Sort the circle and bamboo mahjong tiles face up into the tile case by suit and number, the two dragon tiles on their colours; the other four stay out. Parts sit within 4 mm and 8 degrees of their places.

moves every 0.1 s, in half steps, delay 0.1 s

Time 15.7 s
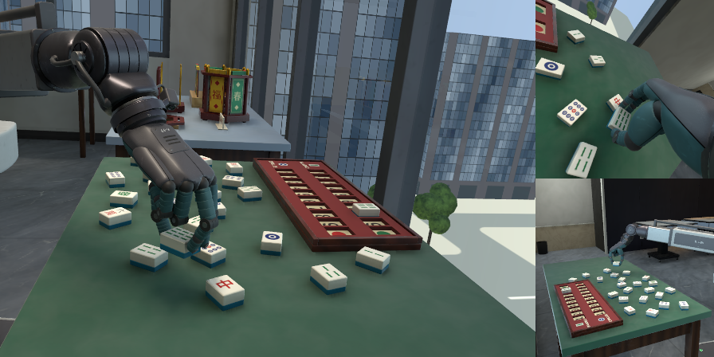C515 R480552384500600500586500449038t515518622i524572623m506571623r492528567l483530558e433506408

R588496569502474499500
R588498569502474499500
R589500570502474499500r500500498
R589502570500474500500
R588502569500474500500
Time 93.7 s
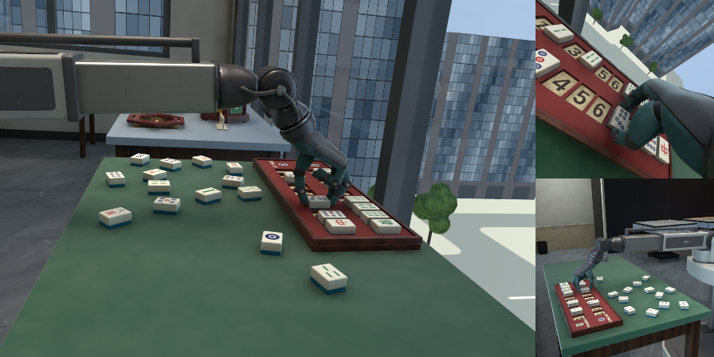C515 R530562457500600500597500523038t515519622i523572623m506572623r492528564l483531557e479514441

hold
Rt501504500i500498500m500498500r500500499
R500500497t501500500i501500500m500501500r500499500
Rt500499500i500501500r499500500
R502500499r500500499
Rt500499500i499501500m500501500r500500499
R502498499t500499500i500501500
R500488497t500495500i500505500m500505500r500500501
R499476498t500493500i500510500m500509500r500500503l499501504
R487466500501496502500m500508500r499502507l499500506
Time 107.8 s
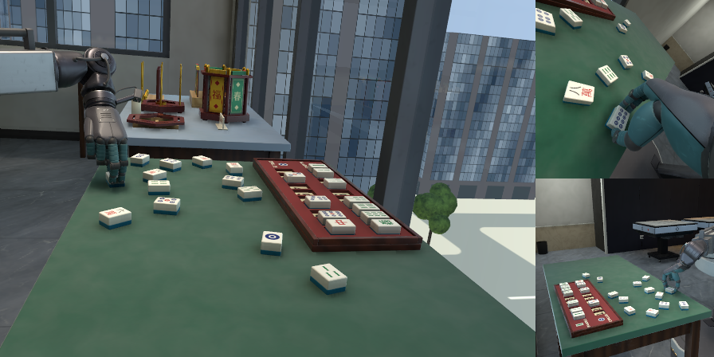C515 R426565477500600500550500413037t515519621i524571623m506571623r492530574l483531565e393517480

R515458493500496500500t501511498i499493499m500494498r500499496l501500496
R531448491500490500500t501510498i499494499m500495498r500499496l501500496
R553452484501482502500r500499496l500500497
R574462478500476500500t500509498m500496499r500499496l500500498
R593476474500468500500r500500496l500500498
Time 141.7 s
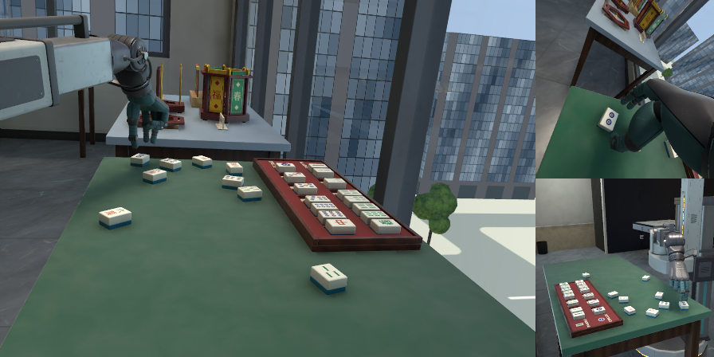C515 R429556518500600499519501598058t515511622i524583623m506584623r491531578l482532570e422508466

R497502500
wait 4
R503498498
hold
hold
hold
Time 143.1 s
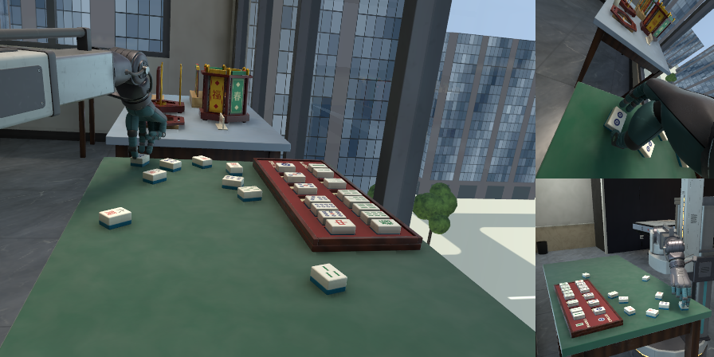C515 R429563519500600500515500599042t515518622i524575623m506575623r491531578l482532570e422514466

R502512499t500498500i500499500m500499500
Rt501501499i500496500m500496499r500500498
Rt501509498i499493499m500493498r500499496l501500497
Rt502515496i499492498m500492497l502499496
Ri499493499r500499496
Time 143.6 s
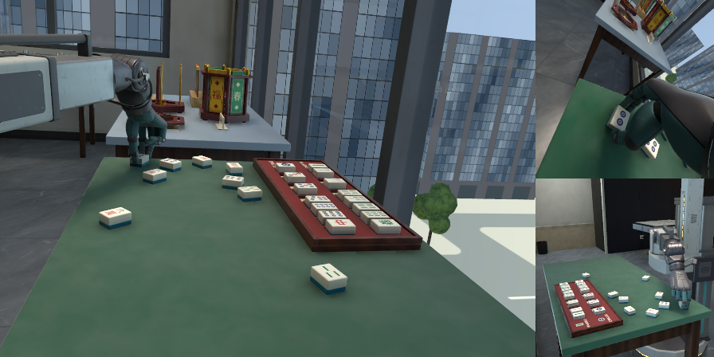C515 R429565519500600500515500599039t515519622i524572623m506572623r491531577l482532569e422516467

R502496499t501516497i500490499m500490498r500499496l502499496
R502486499t500513497i500491499m500491498r500499496l501499496
R504474499500502500500t500512498m500492499r500499496l501499496
R515456496500506500500t500511498i499493499m500494499r500499496l501500497
R531446494500510500500i499494499r500499496l501500497
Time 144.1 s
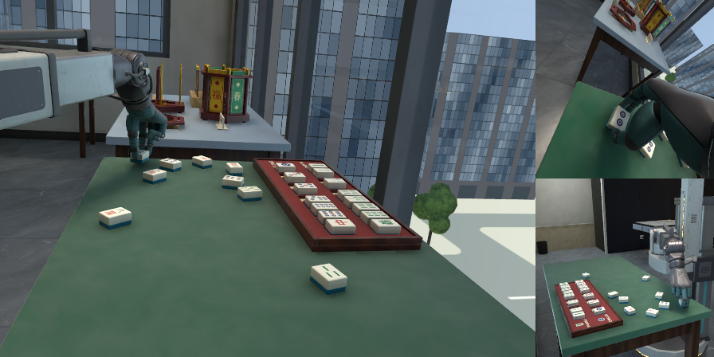C515 R429562519500600500516500599038t515518622i524571623m506571623r492529571l484530562e422514467

R551448491500518500500t501511498i499495499r500499496l500500498
R570462489500526500500t501510498r500499496l500500498
R589476487500532500500r500500496l500501499
R599486485500536500500m499495498l500501499
R606494484500540500500
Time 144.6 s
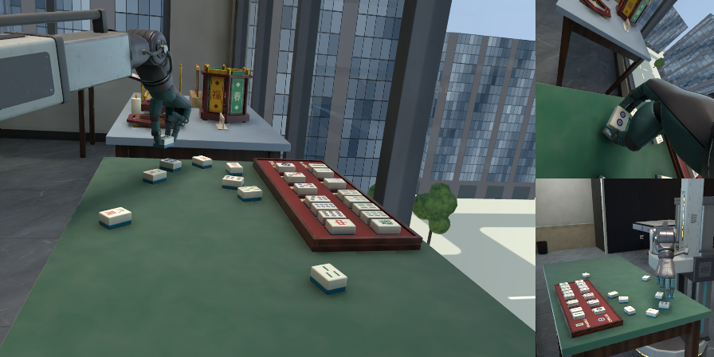C515 R446552516499600500537501593038t515518622i524571623m507571623r492528566l483530558e430505466

R606498484499540498500r500500497
R606500484499540498500m500495499
R606500484499540498500
R608500483500540500500r500501498
R606500484502540499500i500495500
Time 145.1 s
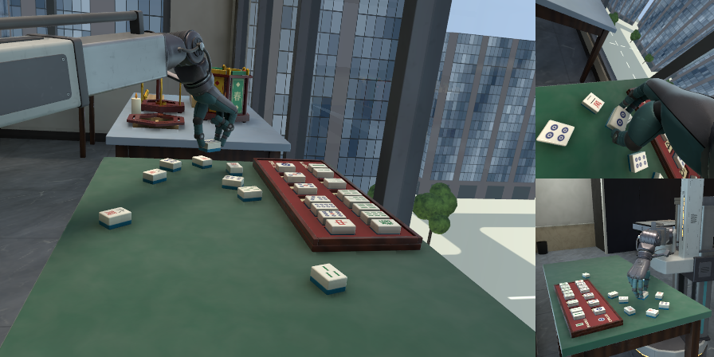C515 R474551512499600499568501573038t515518622i524571623m506571623r492528565l483531557e446504467

R609500484500542497500
R606500484499540498500
R605500485499540498500
R606502484499540498500
R595506485499536498500
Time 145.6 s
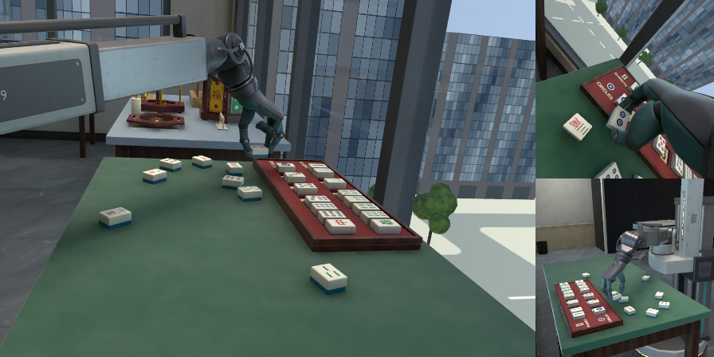C515 R502551509499600500590501544038t515518622i524571623m506571623r492529564l483531557e465504471

R583506487499530498500
R561504491500522497500
R539504495502514499500
R519502495500508500500
hold
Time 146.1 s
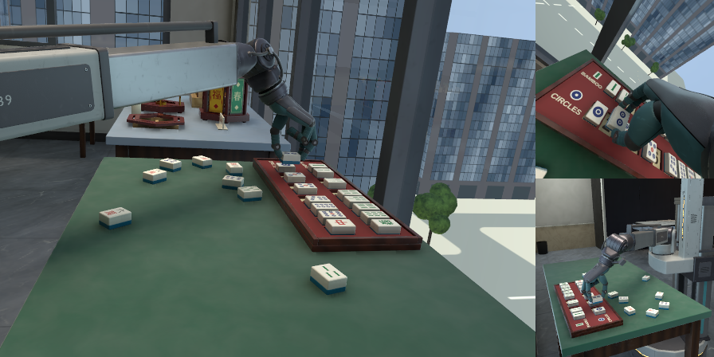C515 R518553506499600500597501523038t515518622i524571623m506571623r492529564l483531557e478506475

hold
hold
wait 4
R502514499
R502530499500502500500
R502534499
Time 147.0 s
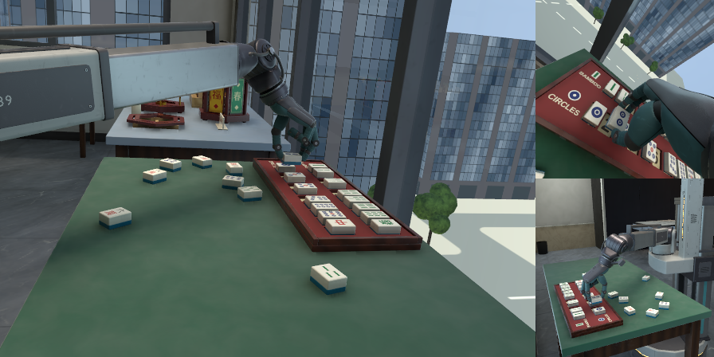C515 R519554506499600500597501523038t515518622i524571623m506571623r492529564l483531557e479507475

R499528498
R500520497
R502516499
R502512499
R502508499
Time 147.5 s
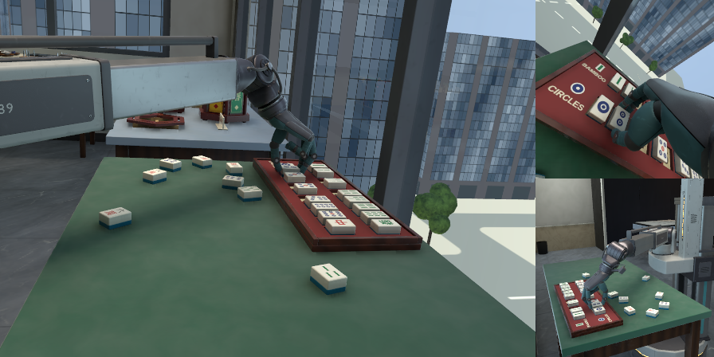C515 R518561506500600500598501522038t515518622i524571623m506571623r492529564l483531557e479513475

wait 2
R502500499t501505499i500497499m500498499r500500499
R502498499t500501500i500501500m500501500r500500499l500500499
Rt500499500r499500500l499500500
Ri500501500r499500500l500500501
Rt500499500i500501500m500501500r500500501l501500501
R502496499t500499500r501500500l501500500
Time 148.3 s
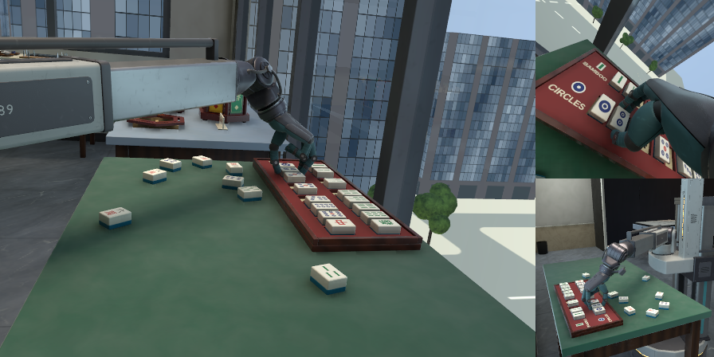C515 R518562506500600500598501522041t515516622i524573623m506573623r492529564l482531557e479514476

R502488499t500495500i500505500m500505500l501500501
R499476498500502500500t500493500i500510500m500509500r499501505l500500502
R489466499500504500500t500493500i499511500m500510500r499501506l500500509
R473462501500508500500t500497500i499507500l500500506
R450466503500514500500r500501503l500501509
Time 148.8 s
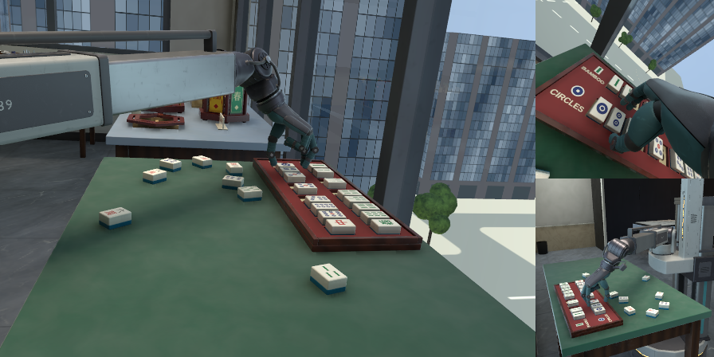C515 R517557506500600500598500520059t515509622i524584623m506583623r492530570l483530562e478510476

R428474505500520500500t500502500i500500499r500501503
R411484505500526500500i500499500r499501503
R398490508500530500500r499501503
R392496510500530500500r500500502l500501502
R389498510500532500500r500500502l500501502
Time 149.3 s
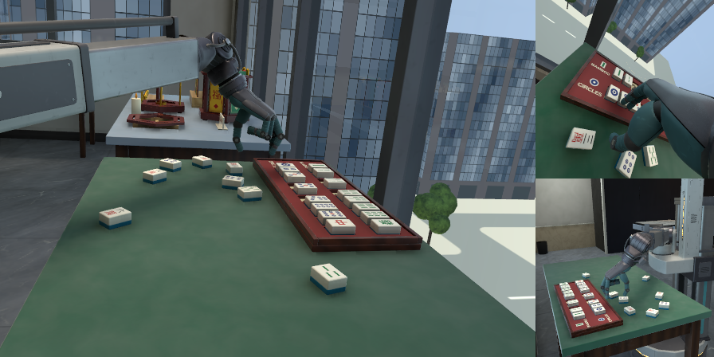C515 R494552508500600500600500498058t515511622i523584623m506584623r491531576l482531569e459505481

R390498508498532501500
R390500508498532501500
R392504510498530501500
R393508509498530501500
R400514508500528503500
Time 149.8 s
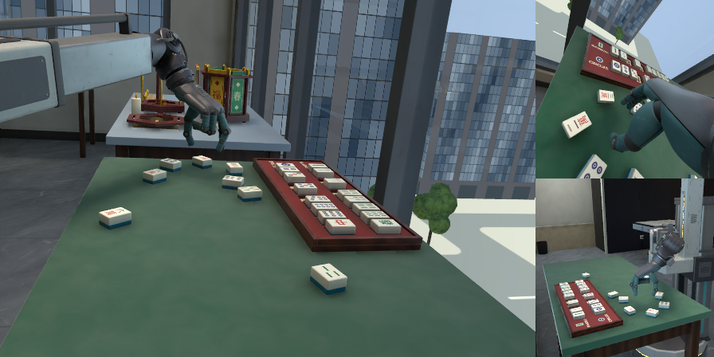C515 R465552511501600500595499470058t515511622i523584623m506584623r491531578l482532570e433505490

R415518507501524502500
R436516506500518500500
R460512503498512501500
R483506501
hold
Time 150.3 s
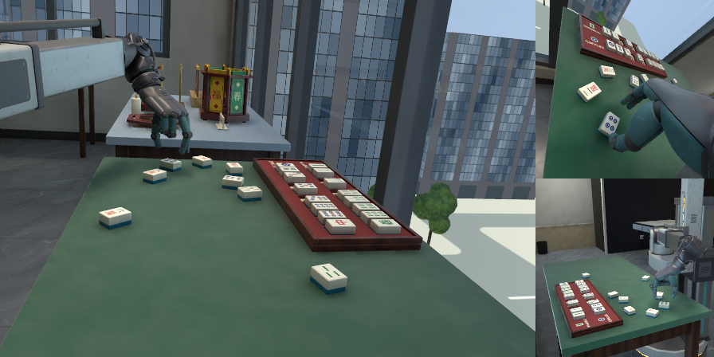C515 R447556513501600500589499454058t515511622i523584623m506584623r491531578l482532570e417508497

hold
hold
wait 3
R503518500t500503500m500496500
R504536502t500507500i500496500m500493500
R502540503500498500500t500509500i500493500m500490500
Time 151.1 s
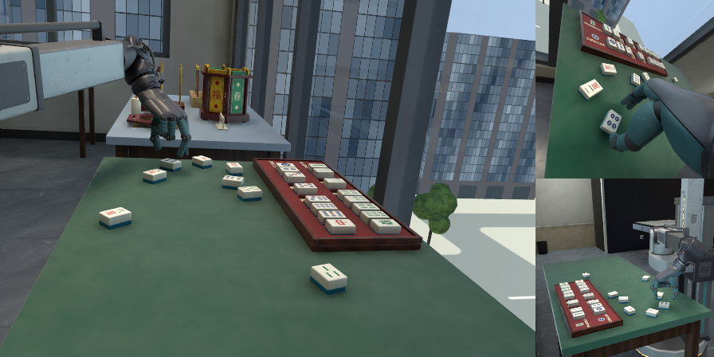C515 R447559513500600500589500454056t515513622i523584623m506582623r491531578l482532570e417510497

R503532500t500509500i500492500m500494500
R502520499i500493500m500494500
R502510499t500497500i500494499m500496499
R502506499i500494500
Rt501506498i500493499m500495498r500499497l501500498
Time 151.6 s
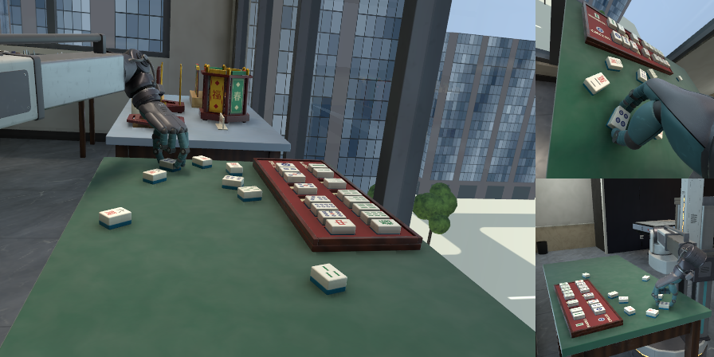C515 R448565514501600500589500455040t515518622i524573623m506573623r491531578l482532570e417516498

Rt502516496i499493499m500494498r500499496l502499496
Rt502517496i499493499r500499496
R502496499i499490499m500492499r500499496l502500496
R502486499t501513498i500491499r500499496l502500496
R503474498t501511498m500493499r500499496l501500496
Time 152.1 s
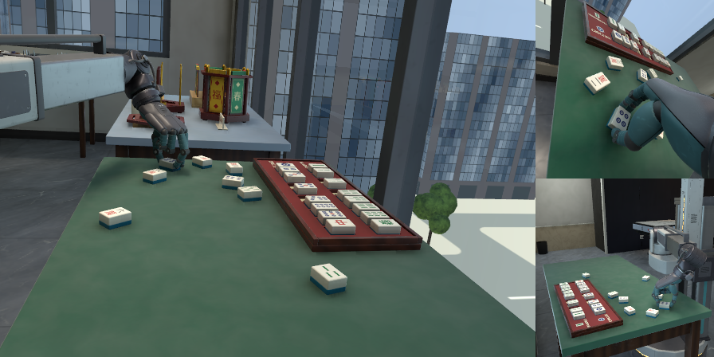C515 R448565514500600500589500455037t515519621i524571623m507571623r492530573l483531565e417516498

R514456492500496500500t501511498i499493499r500499496l501499496
R529444488501492502500t501511498m499495498r500499496l500499496
R549450482501488502500t501510498r500499496l500500497
R567462476500484500500r500499496
R584476468500478500500m500495499r500500496l500501498
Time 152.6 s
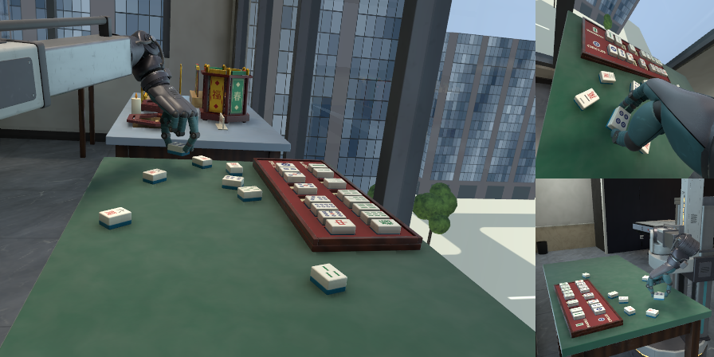C515 R455554511500600500592500461038t515518622i524571623m506571623r492528568l483530558e421507494

R596484464500474500500t501510498i500494499m500496499
R602492462502474499500
R603498464502474499500r500500497
R603500464502474499500
R603500464502474499500
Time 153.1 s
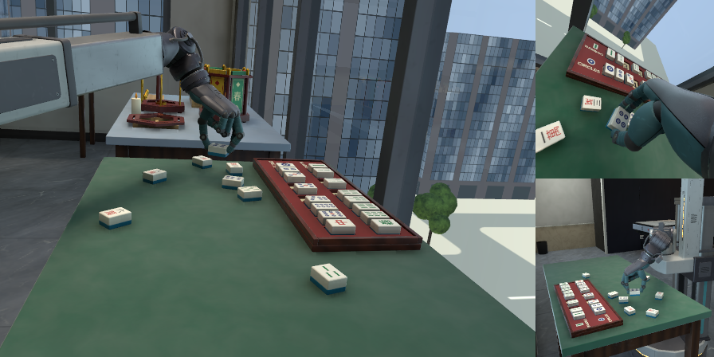C515 R480551502500600500599500483038t515518622i524571623m506571623r492528564l483531556e441504481

R604498461502472499500l501500501
R602500462500472500500
R602502462500474500500
R600504463502474499500
R590506466502476499500
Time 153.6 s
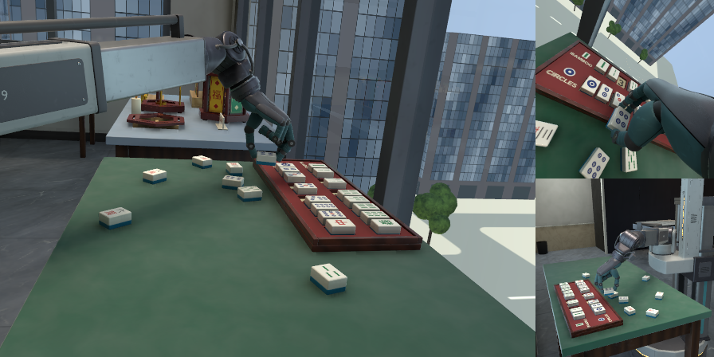C515 R507552492499600500600501508038t515518622i524571623m506571623r492528564l483531556e465504467

R581506471502480499500
R557506479502486499500
R539504485502490499500
R521502491
hold
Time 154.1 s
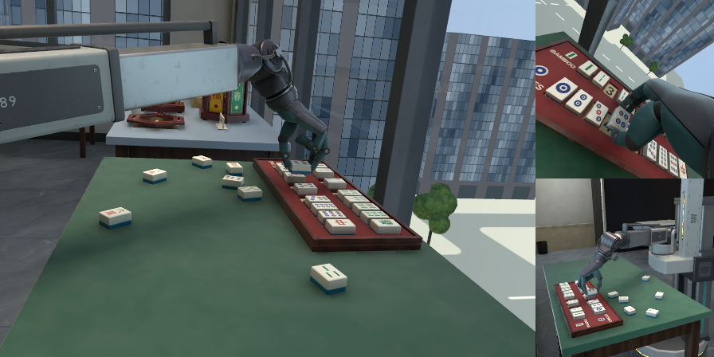C515 R523553487500600500597500523038t515518622i524571623m506571623r492528564l483531556e481506457

hold
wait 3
R499498498
hold
hold
hold
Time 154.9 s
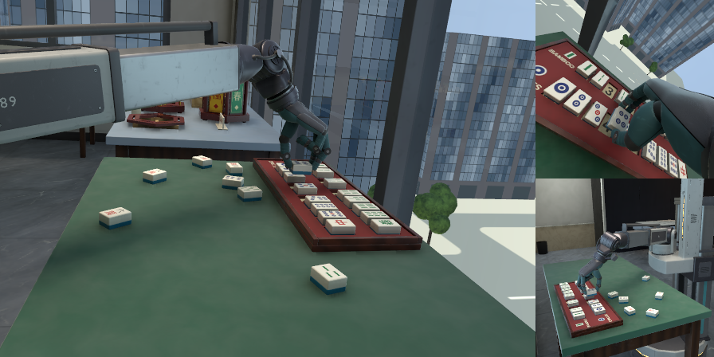C515 R523553487500600501597500523038t515518622i524571623m506571623r492528564l483531556e481506457

R502516499
R502530499500498500500
R502534499
R502528499
R502522499
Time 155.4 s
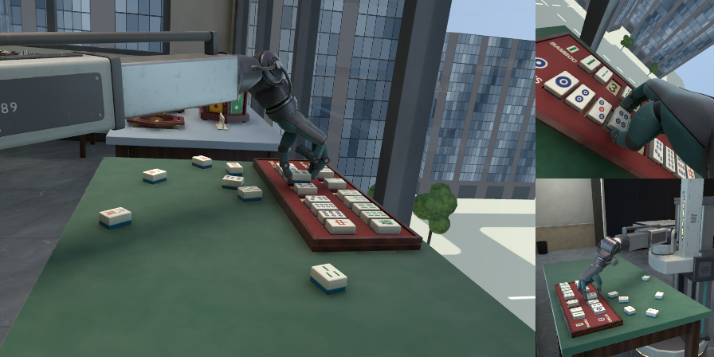C515 R523559487500600500597500524038t515518622i524571623m506571623r492528564l483531556e481510457

R502516499
R502512499
R502508499
hold
hold
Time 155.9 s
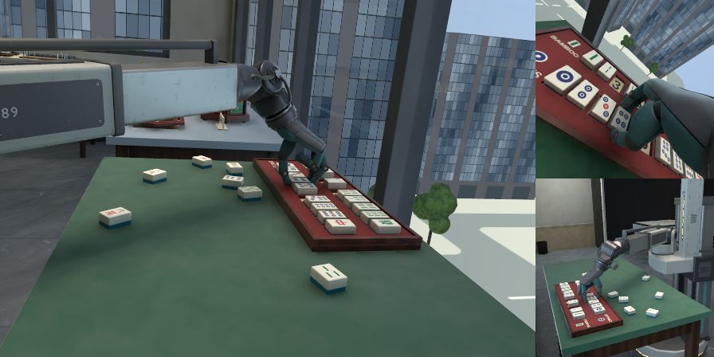C515 R523562487500600501597499524038t515518622i524570623m506571623r492528564l483531556e481514457

Rt501507499i499496499m500497499r500500499
Rt500502500i500499500m500499500l500500501
Rt500499500i500501500m500501500r499500500l499500500
R500498497r499500500l501500500
Rt500499500i500501500m500501500r501500500l501500500
R502498499i500501500m500501500r501500500
R502488499t500497500i500503500m500503500
R499476498t500494500i500508500m500509500r499500503l500500502
R489464499500504500500t500493500i500511500m500511500r499499505l500500508
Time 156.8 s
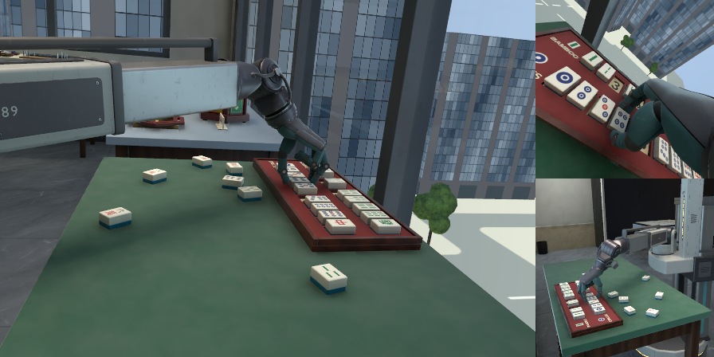C515 R523561487500600501597500524043t515515622i524573623m506573623r493528564l483531556e481513457

R473460501500508500500t500496500r499502508l500499508
R448464502498516501500t500499500r500501506l499501507
R428474502498522501500t500502500l500501504
R408486502500528500500r500501503
R397498501500530500500r499501503l500501502
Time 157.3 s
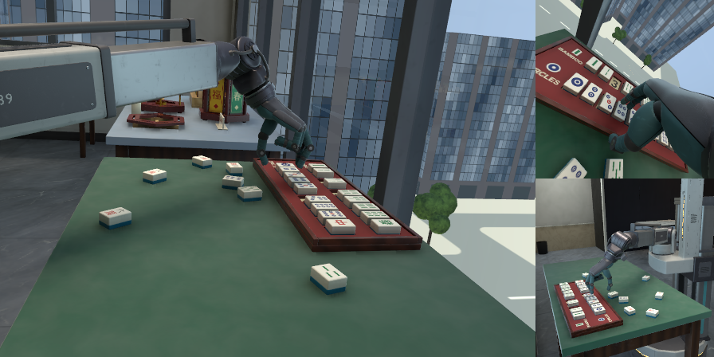C515 R510552488500600500599500511059t515510622i524584623m506584623r492529574l482531565e471506459

R401510503498530501500l500501502
R412518504498526501500r500501502l500501502
R436518501500520503500r500501502l500501502
R457512500500514503500
R482506499l500500503
